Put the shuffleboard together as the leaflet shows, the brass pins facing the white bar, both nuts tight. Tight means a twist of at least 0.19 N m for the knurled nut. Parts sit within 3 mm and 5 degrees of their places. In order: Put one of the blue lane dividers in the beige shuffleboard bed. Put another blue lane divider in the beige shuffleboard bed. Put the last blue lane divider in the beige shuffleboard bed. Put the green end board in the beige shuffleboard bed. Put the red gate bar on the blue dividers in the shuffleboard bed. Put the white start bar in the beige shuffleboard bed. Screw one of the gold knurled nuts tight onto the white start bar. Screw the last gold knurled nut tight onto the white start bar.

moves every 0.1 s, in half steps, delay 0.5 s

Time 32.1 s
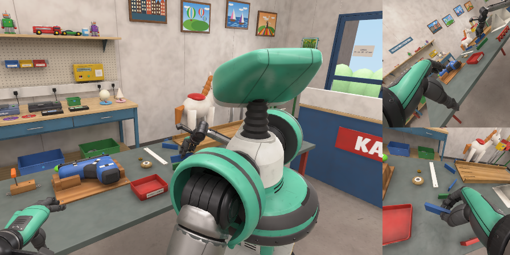C519 R492636529466594497492500600005t516535624i524556625m506555625r490543556l478541551e590622496 L414613373498582557502557418096t515512623i521394624m504394625r487393622l472396602e483628311

B479462506
B478462506
B478460506
B477459506
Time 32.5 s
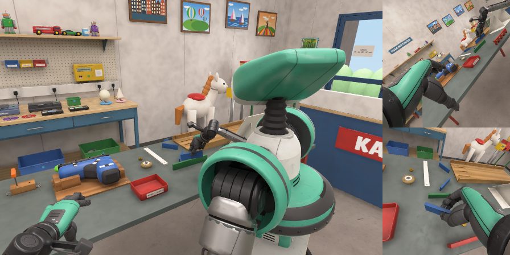C519 R506636537466594497490500599005t516535624i524556625m506555625r490543556l478541551e603622505 L431613379497582557504557418096t515512623i521394624m504394625r487393622l472396602e499628317

B477458506
B476458506
B476457507
Rt500511497m499494497 B475456507
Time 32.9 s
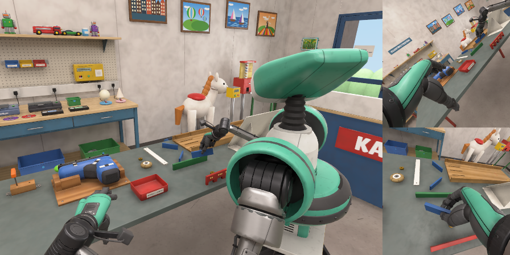C519 R520636545466594496488500599005t516535624i524556625m506555625r490543556l478541551e618622514 L448613386496582557505557418096t515512623i521394624m504394625r487393622l472396602e517628325

B475455507
B474454507
B474453507
B474453507
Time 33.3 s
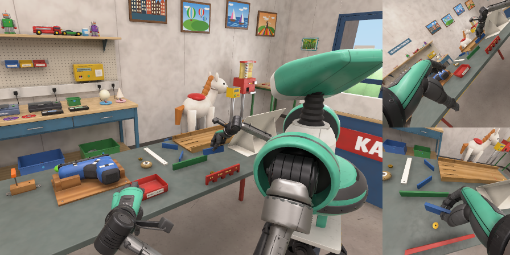C519 R536636554466594496486500599005t516535624i524556625m506555625r490543556l478541551e634622525 L467613394495582557507557418096t515512623i521394624m504394625r487393622l472396602e537628335

B474453507
B473452507
B473451507
B473451508
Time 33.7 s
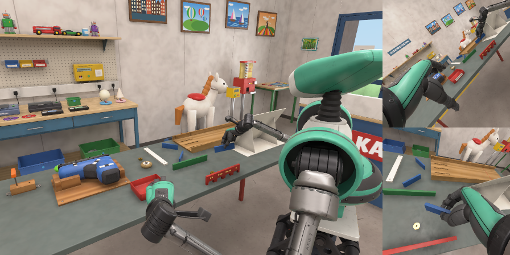C519 R551636563466594495484500599006t515535624i524556625m506555625r490543556l478541551e651622538 L485613402494582557508557418096t515512623i521394624m504394625r487393622l472396602e558628345

B473451508
B473451507
B472451507
B472450508
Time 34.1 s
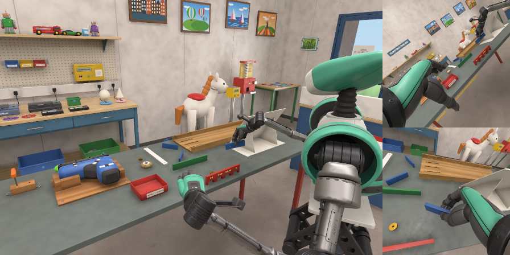C519 R570636576466594494482500598006t515535624i524556625m506555625r490543556l478541551e669622551 L508614413493582557510557419096t515512623i521394624m504394625r487393622l472396602e580628356

B472450508
B472450507
B472450507
B473450508
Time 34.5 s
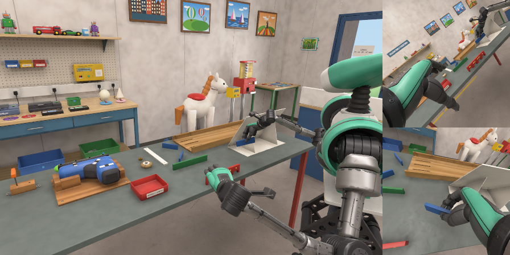C519 R586636586466594493480500598006t515535624i524556625m506555625r490543556l478541551e687622565 L527613422492582557512557419096t515512623i521394624m504394625r487393622l472396602e603628369

B473451508
B473451507
B472451507
B472451508
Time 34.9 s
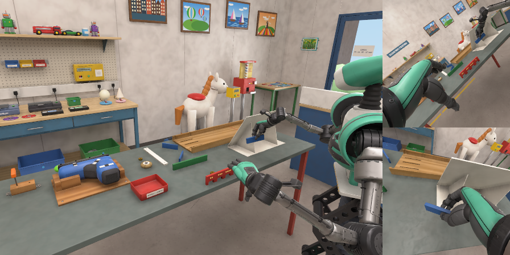C519 R604636599467594493478500597006t515535624i524556625m506555625r490543556l478541551e705622580 L548613433490582556514557419096t515512623i521394624m504394625r487393622l472396602e625628381

B473451508
B474451507
B473452507
B473453507
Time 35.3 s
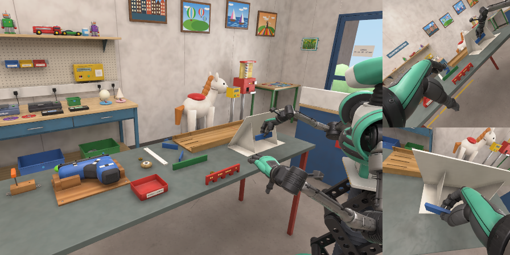C519 R621636611467594492476500597006t515535624i524556625m506555625r490543556l478541551e723622595 L569613445489582556516557419096t515512623i521394624m504394625r487393622l472396602e647628395

B474454507
B475454507
B475454507
B475455507
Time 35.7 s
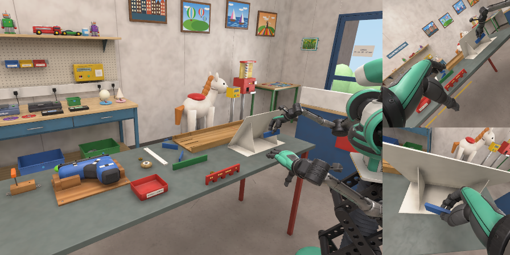C519 R639636626467594491473500596006t515535624i524556625m506555625r490543556l478541551e740622611 L592613458488582556518557420096t515512623i521394624m504394625r487393622l472396602e669628409

B475456507
B476457506
B476458506
B477459506
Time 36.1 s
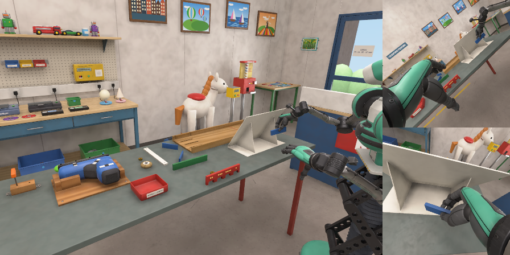C519 R655636639467594490471500596005t515535624i524556625m506555625r490543556l478541551e756622626 L612613470486582556519557420096t515512623i521394624m504394625r487393622l472396602e689628422

B477459506
B478460506
B479461506
B479463506
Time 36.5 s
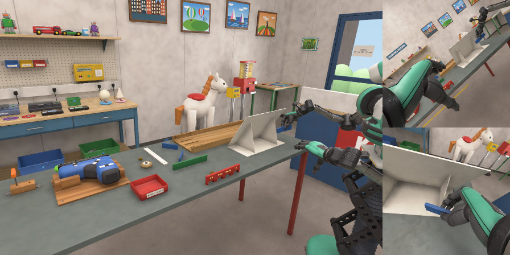C519 R670636651467594490469500595005t515535624i524556625m506555625r490543556l478541551e771622640 L629613482485582555521557421096t515512623i521394624m504394625r487393622l472396602e708628435

B479464506
R499498498 B480465505
B481466505
B482467505
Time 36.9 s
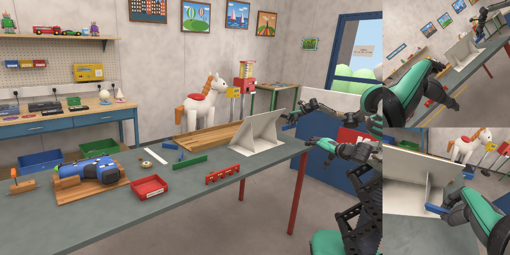C519 R683636663467594489467500595005t515535624i524556625m506555625r490543556l478541551e784622654 L646613493484582555522557421096t515512623i521394624m504394625r487393622l472396602e726628448

B483468505
B483470505
B484471505
B485472504
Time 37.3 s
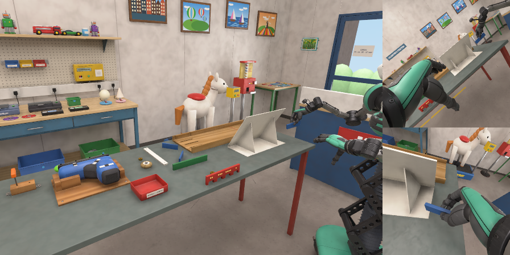C519 R694636673468594489466500594005t515535624i524556625m506555625r490543556l478541551e796622666 L660613502483582555524557421096t515512623i521394624m504394625r487393622l472396602e741628459

B485474504
B486476504
B487477503
B488478503
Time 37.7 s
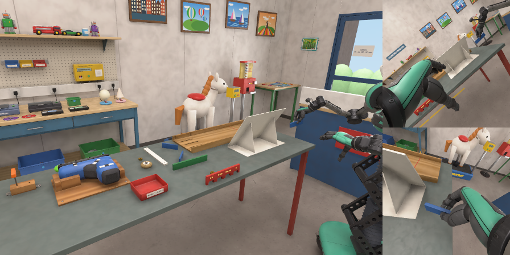C519 R704636683468594488464500593005t515535624i524556625m506555625r490543556l478541551e806622677 L672613511483582554525557422096t515512623i521394624m504394625r487393622l472396602e754628470

B488480503
B489481503
B490483503
B492484502
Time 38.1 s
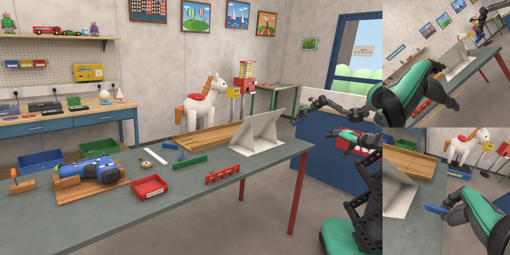C519 R712636691468594488463500593005t515535624i524556625m506555625r490543556l478541551e814622687 L682613519482582554526557422096t515512623i521394624m504394625r487393622l472396602e765628478

B493486502
B493488502
B493489502
B495490501
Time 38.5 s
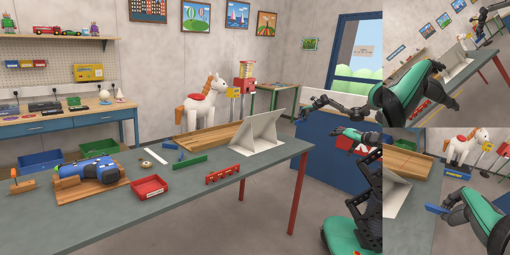C519 R718636697468594487462500593005t515535624i524556625m506555625r490543556l478541551e821622694 L690613525481582554527557422096t515512623i521394624m504394625r487393622l472396602e773628485

B496493501
B497495501
B497495501
hold
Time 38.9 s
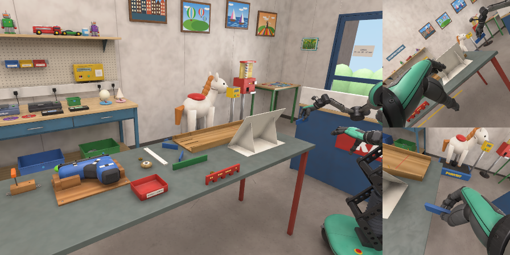C519 R722636701468594487462500592005t515535624i524556625m506555625r490543556l478541551e825622699 L695613529481582554527557422096t515512623i521394624m504394625r487393622l472396602e779628490

hold
B500499501
B500496502
B500494503
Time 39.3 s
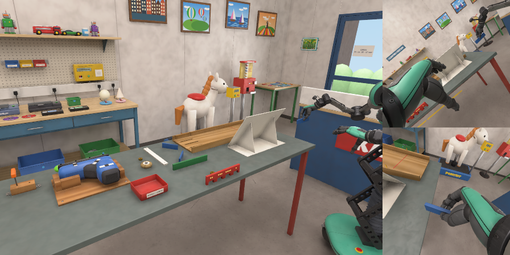C519 R724636703468594487461500592005t515535624i524556625m506555625r490543556l478541551e827622702 L698613531481582554527557423096t515512623i521394624m504394625r487393622l472396602e782628492

B500491505
B501488506
B501486507
B500484509
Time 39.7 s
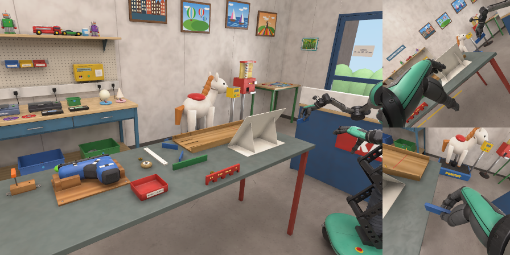C519 R724636703468594487461500592005t515535624i524556625m506555625r490543556l478541551e828622703 L698614531481582554528557423096t515512623i521394624m504394625r487393622l472396602e783628493

B500481511
B501479512
B501476513
B501473515
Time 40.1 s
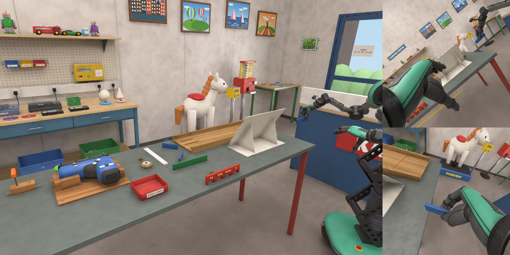C519 R723636706468594487460500592005t515535624i524556625m506555625r490543556l478541551e827622706 L700613533480582554529557423096t515512623i521394624m504394625r487393622l472396602e785628497

B501471516
B501469517
B502467519
B502465520
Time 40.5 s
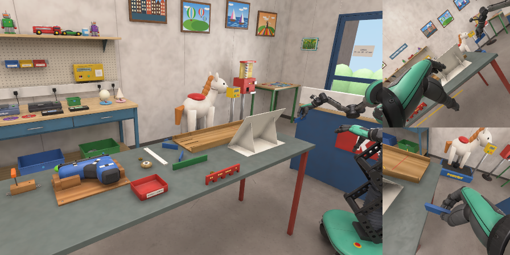C519 R722636711469594486457500590005t515535624i524556625m506555625r490543556l478541551e825622714 L704613538478582553531557424096t515512623i521394624m504394625r487393622l472396602e790628503

B501462521
B501460522
B502458523
B502456524
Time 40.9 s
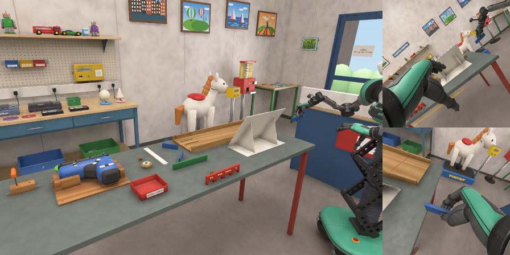C519 R719636719470594484452500588005t515535624i524556625m506555625r490543556l478541551e822622727 L710613545476582552535557426096t515512623i521394624m504394625r487393622l472396602e797628514

B502454526
B503453527
B503451528
B502449528
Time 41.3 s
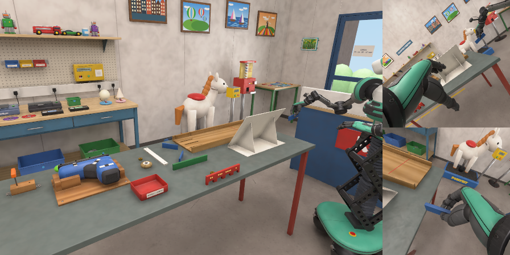C519 R714636729471594482447500585005t515535624i524556625m506555625r490543556l478541551e817622743 L717613554472582550540557428096t515512623i521394624m504394625r487393622l472396602e806628529

B502447529
B503446530
B503444531
B503443532
